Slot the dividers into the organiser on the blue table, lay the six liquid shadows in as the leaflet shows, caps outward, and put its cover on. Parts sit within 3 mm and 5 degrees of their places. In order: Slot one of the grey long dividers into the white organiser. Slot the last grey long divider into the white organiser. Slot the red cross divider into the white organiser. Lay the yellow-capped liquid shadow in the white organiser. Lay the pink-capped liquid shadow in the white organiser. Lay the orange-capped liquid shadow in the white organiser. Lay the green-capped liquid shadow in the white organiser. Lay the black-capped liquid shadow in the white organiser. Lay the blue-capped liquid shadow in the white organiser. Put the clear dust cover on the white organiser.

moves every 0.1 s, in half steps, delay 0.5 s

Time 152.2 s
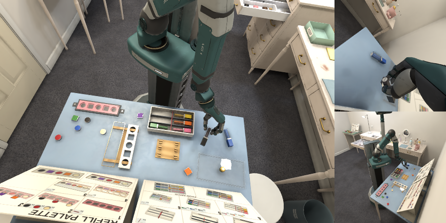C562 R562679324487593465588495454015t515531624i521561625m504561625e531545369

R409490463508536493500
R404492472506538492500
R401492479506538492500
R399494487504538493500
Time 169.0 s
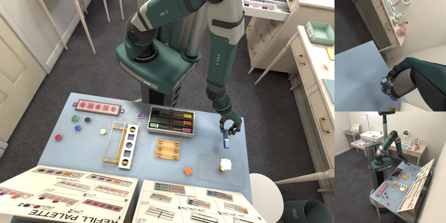C562 R584681325495592461599499487016t515530624i521561625m504562625e534548362

R479498480t500507499i500496499m500497499
R489500490500504500500
hold
hold
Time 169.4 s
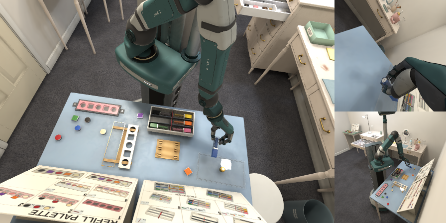C562 R572681314490594467595499469016t515531624i521561625m504562625e527547357

hold
B495500499
B487500496
B477500491
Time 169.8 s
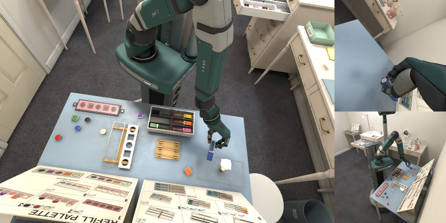C562 R567680310488594469593499462016t515530625i521561625m504562625e525546355

B467500487
B458501484
B450501481
B442501479
R500498500 B437501477
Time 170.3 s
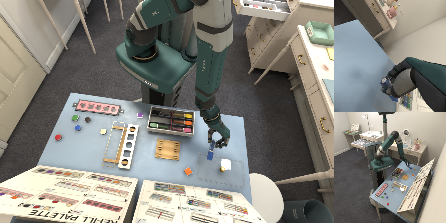C562 R568680311488594469592499462016t515530625i521561625m504562625e526546356

B432502474
B429502473
B426502474
B426502474
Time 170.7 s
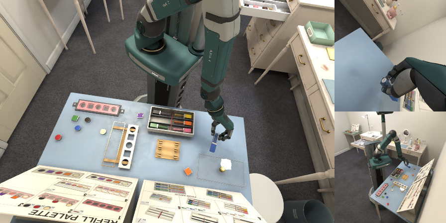C562 R573680321487594469591499458016t515530625i521561625m504562625e534546368

B427502473
B430502474
B434502476
B439501478
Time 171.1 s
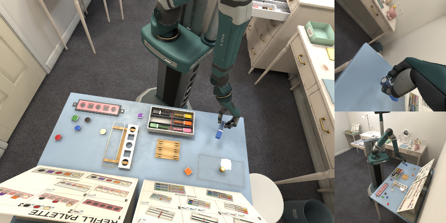C562 R582680335485594470588499452016t515530625i521561625m504562625e547546386

B445501481
B452501483
B461501485
R500500500 B470500490
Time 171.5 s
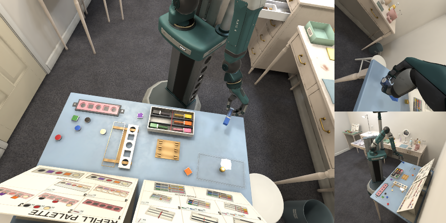C562 R597680354482594472583499445016t515530625i521561625m504562625e564546406

B480500494
B490500496
hold
hold
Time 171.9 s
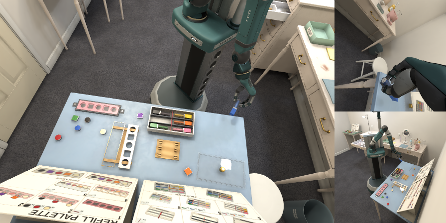C562 R607680365481594472580499440016t515530625i521561625m504562625e578546420

hold
hold
R475498492501508498500
R446498482504518497500
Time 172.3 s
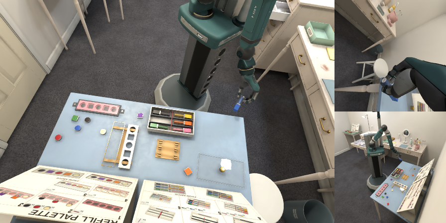C562 R613680371480594473579499438016t515530625i521561625m504562625e584546425

R420496473504526497500
R403496469504530497500
R394496467504534496500
R392496466504536496500t500509497i499494498
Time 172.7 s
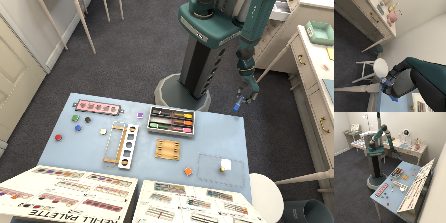C562 R612680370480594473579499438016t515530625i521561625m504562625e584546425

R391496463504534496500t500510497m500496498
R389496462504534497500t500511497i499493498
R386496463503534495500
R387494466503534495500
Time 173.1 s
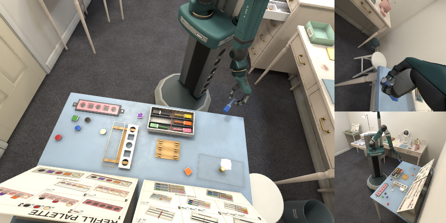C562 R598680366478595479568499426016t515530625i521561625m504562625e577545423

R387494466503534495500
R387496466503534495500
R386496463503532495500
R386496465502532496500
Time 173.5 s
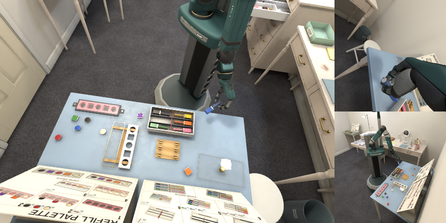C562 R577679360478597487548500412016t515531624i521561625m504562625e567545421

R387496466502530496500
R389494467500530496500
R395496469500528496500
R402496473502524496500
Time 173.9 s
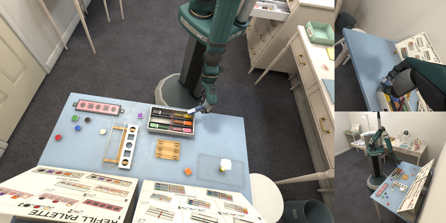C562 R556678353480598495525500403016t515531624i520561625m504562625e556546419

R416496476502520496500
R431496481499516497500
R448498487499512497500
R464498491500508500500t500507498i500496499m501497499
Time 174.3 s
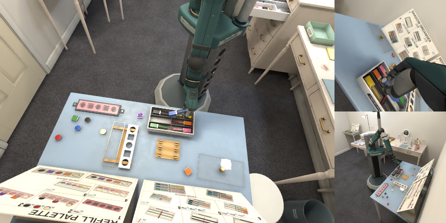C562 R534678347483599500504501400016t515531624i520561625m504562625e546548417

R479498496500504500500
R493500501
Rm500497499
hold
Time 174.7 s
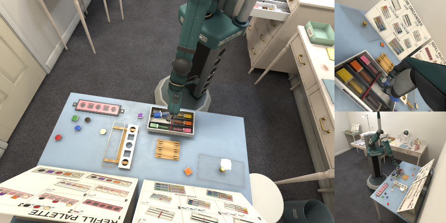C562 R517677342486599503489502401016t515531624i520561625m504562625e539551416

hold
hold
hold
R505506503502504496500
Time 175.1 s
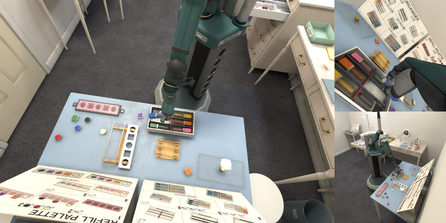C562 R513677341487599504485502401016t515530624i521561626m505562625e537552416

R512516504505506494500
R510528503505504494500
R504536500
R502540501
R500536500
R499528502
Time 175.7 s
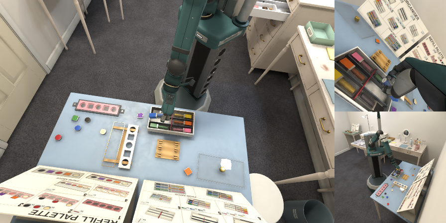C562 R513678341489599505483503401016t515530624i521561626m505562625e537552416

R497520501
R497510501
R500504500t500505499i500496499
Rt500502500i500499500m500499500
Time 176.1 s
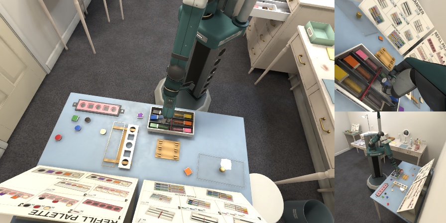C562 R515685341491599507482505402016t515530624i521561626m505562625e536556412

Rt500499500i500501500m500501500
Rt500497500i500503500m500504500
Rt500495500i500505500m500506500
Ri500505500m500504500
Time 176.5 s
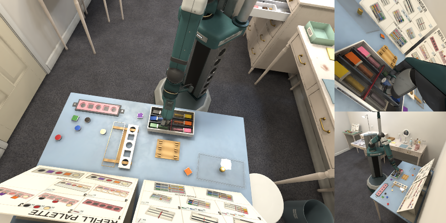C562 R514689341491599507482505402016t515530624i521561626m505562625e535559410

Rt500499500i500505500
Ri500505500
hold
Ri500502500
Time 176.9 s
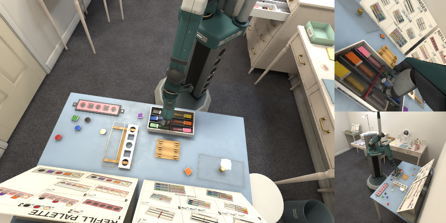C562 R514689341491599507482505402021t515528625i521562626m505565625e535559410

Ri500501500
hold
Ri500499500
R500496500
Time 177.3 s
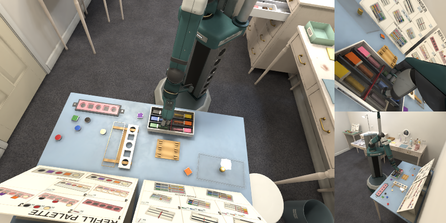C562 R514689341491599507482505402027t515525625i521568625m505568625e535559410

R504476496
R515458488500498500500t500495500i500504500m500505500
R541458467498494499500
R565474446499490497500
R579486432497488496500
R583492428497488496500
R584492430497488496500
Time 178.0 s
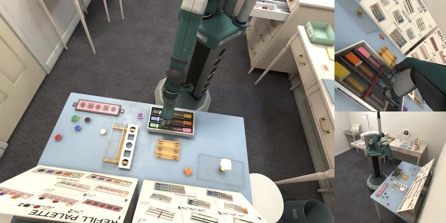C562 R515687341491599507482505402027t515526625i521568625m505568625e536558411

R584492430497488496500
R587492429497488496500
R585492429497490496500
R584492430497490496500
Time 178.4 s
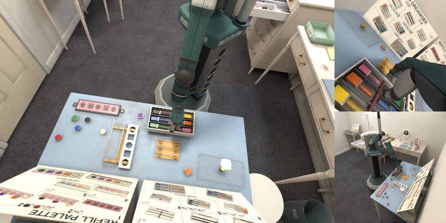C562 R524681333492599506488505401036t515521625i521572625m504573625e542557410

R584492430496492496500
R586492431496492496500
R584492430497492496500
R580492435497492496500
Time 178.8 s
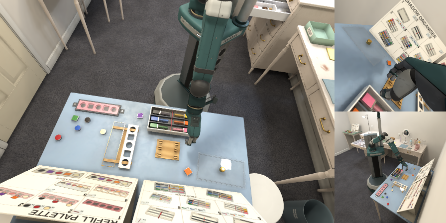C562 R542680317494600504497503400037t515521625i521572625m504573625e549562405

R573492440497494496500
R563494451497496496500
R552496459497498496500
R538496470499498497500
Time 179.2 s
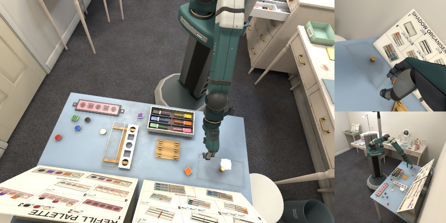C562 R557678304496600502503502400037t515521625i521572625m504573625e557571399

R526498479
R513498491
R504500497498500499500
R500498500
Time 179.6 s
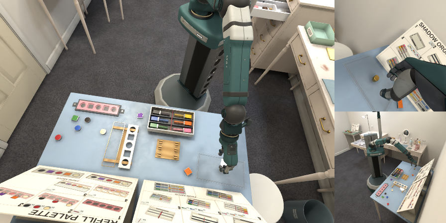C562 R574677289499600501508501400037t515521625i521572625m504573625e563582395

hold
hold
hold
R496524498
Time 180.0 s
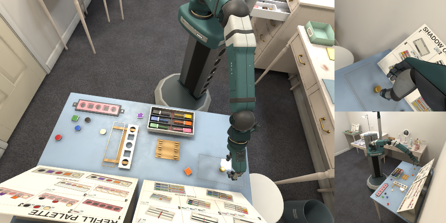C562 R579676285500600501509501400037t515521625i521572625m504573625e565588393

R495550497
R495568497
R496566498
R498556499
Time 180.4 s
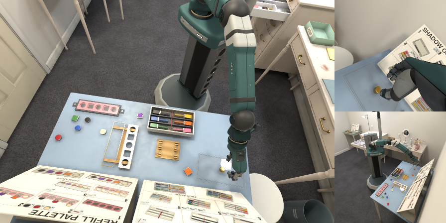C562 R579676284500600500509500400037t515521625i521572625m504573625e565588393

R500542500
R500522500
R500508500
hold
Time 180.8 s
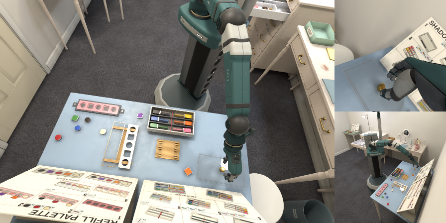C562 R579686284500600500509500400037t515521625i521572625m504573625e565594392

hold
Rt500507500i500495500m500495500
hold
Rt500507500i500495500m500495500
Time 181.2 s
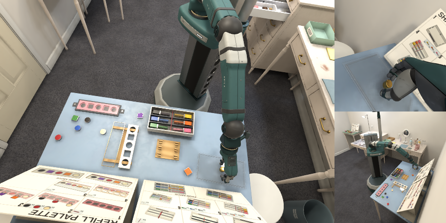C562 R579693284500600500509500400037t515521625i521572625m504573625e565601391

Rt500505500i500495500m500495500
Rt500500499i500495500m500495500
Rt500499500i500495500m500495500
Ri500495500m500495500
Ri500495500m500495500
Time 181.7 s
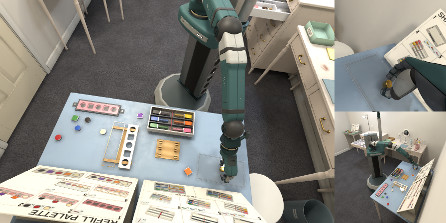C562 R579694284500600500509500400028t515525625i521569625m505569625e565601391

Ri500494500m500495500
R499500502t500502500i500499500m500499500
Rt500507498i500498498m500500499
R499500502500500500500t501512497i500496498m500499499
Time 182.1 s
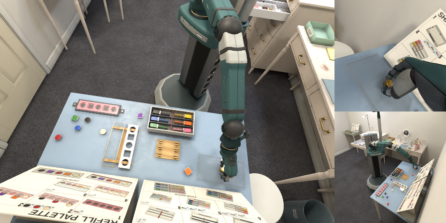C562 R579694284500600500509500400020t515528624i521563625m505564625e565601391

Ri500494498m500497498
Rt500507499i500495499m500498499
hold
hold
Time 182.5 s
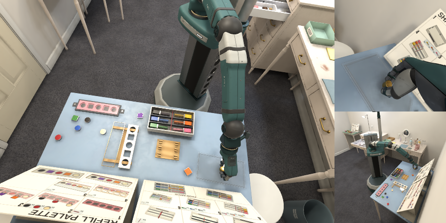C562 R579693284500600500509500400018t515526625i521559626m505559626e565601391

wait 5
R502498501
hold
hold
hold
R500478500
R500456500
R500442500
R499444502
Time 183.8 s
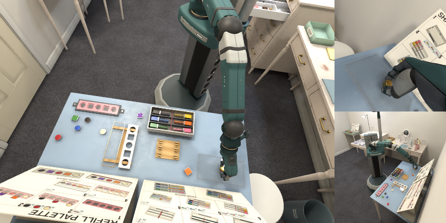C562 R579693284500600500509500400016t515529625i521559626m504560625e565601391

R500454500t502508498i499495498m500497499
R500468500t502509498i499494498
R500482500t502510497
hold
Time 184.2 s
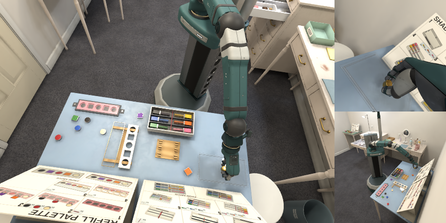C562 R579689284500600500509500400016t515529625i521559626m504560625e565597391

hold
Rt501509498i500493498
hold
hold
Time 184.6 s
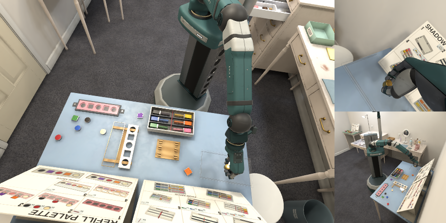C562 R579680284500600500509500400016t515529625i521559625m504560625e565591392

R503498526
R508498555500498500500
R513496585
R514498601500496500500
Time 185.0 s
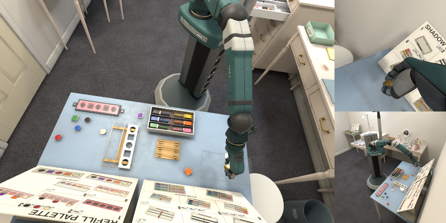C562 R579680284500600500509500400015t515529624i521559626m504560625e565590392

R515498608
R517498609501496498500
R519498610503496499500
R519498610503494499500
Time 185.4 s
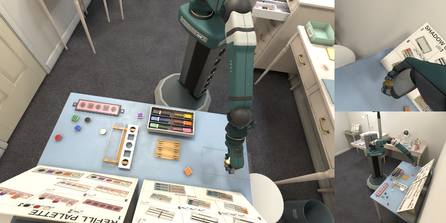C562 R580680289500600500510500400015t515529624i521559626m504560625e565584394

R519498610502494501500
R519500610502494501500
R517500609503494499500
R519500610501494498500
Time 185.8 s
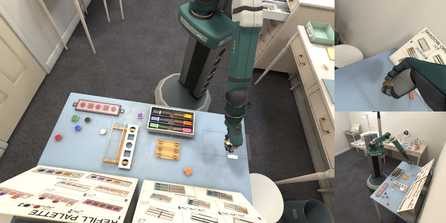C562 R583679313501600499513499401015t515529624i521559626m504560625e567567402

R518498607501492498500
R519498606502492501500
R517500596503492499500
R514500583503492499500
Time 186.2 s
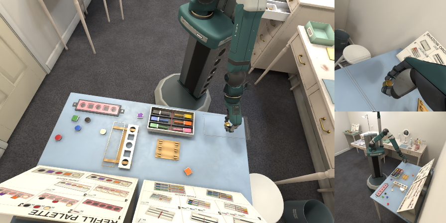C562 R586679332501600499516499401015t515529624i521559626m504560625e569555411

R512500564
R510500547500496500500
R506500528500496500500
hold
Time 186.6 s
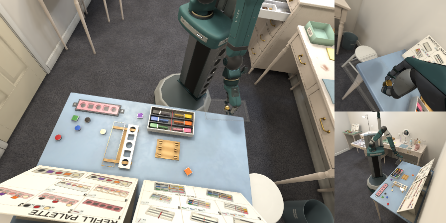C562 R590679354502600499521499402015t515529624i521559626m504560625e571547419

R502498501
hold
hold
B507500497
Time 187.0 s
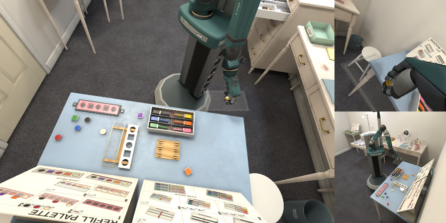C562 R593679369502600499526499403015t515529624i521559626m504560625e572544423

B519500492
B533500486
B545499480
B555499475
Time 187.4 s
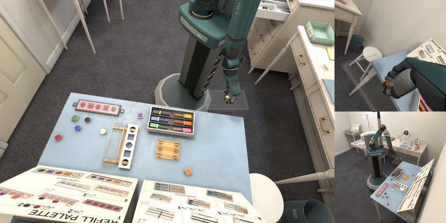C562 R593679369502600500526499404015t515529624i521559626m504560625e573543424

B562498473
B566498472
B567498471
B565498473
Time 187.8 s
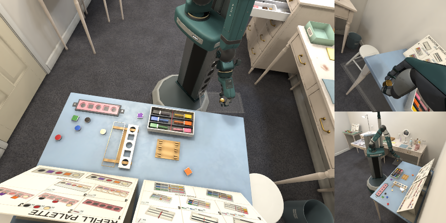C562 R583679363502600499524499403015t515529624i521559626m504560625e566543420

B558499475
B549499479
B538499483
B525500489
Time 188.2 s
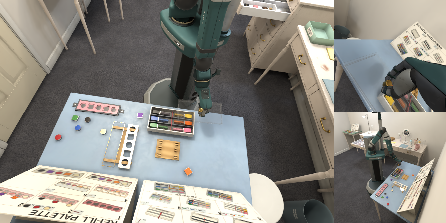C562 R552679348502600499516499401015t515529624i521559626m504560625e541543406

B511500496
hold
hold
hold
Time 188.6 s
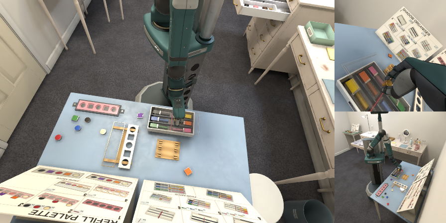C562 R524679336502600499509499400015t515529624i521559626m504560625e516543394

hold
hold
hold
R508500524500498500500
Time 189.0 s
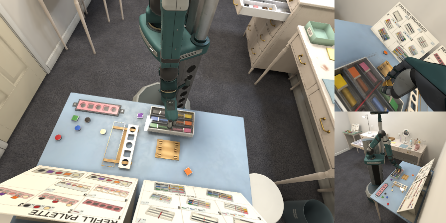C562 R519679334502600499508499400015t515529624i521559626m504560625e509543391

R516500548500494500500
R520500562500494500500
R520502557500494500500
R516502544500494500500
